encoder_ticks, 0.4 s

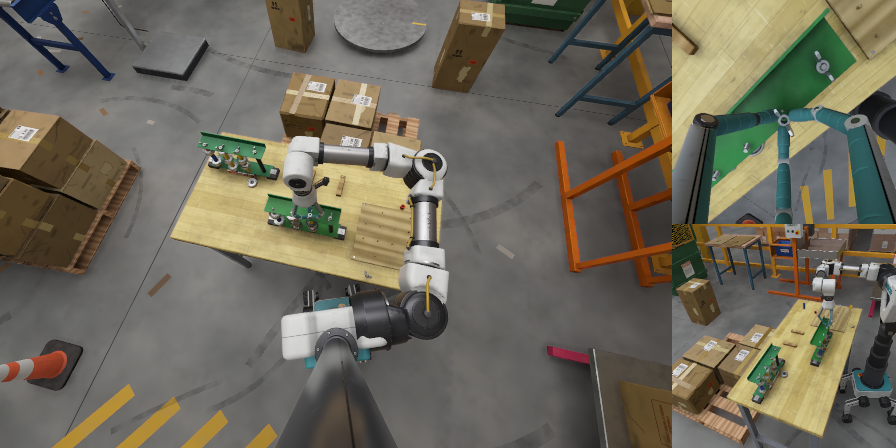R joints 93 21 -84 102 -87 96 86, 417 41 200, 0 0 -100, -100 8 0, 13, tips 0 -13 198, 12 7 198, -10 5 198. Torso joints 405. Base. Camera 45 -12 1044, 36 -5 -93, -13 -99 0
3107,2288,1093,3213,1061,3145,3027,13,0,-13,198,12,7,198,-10,5,198,405,0,0,2048

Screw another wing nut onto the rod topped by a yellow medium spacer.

3098,2289,1087,3215,1051,3138,3026,0,0,-10,197,6,3,196,-7,4,197,405,0,0,2048
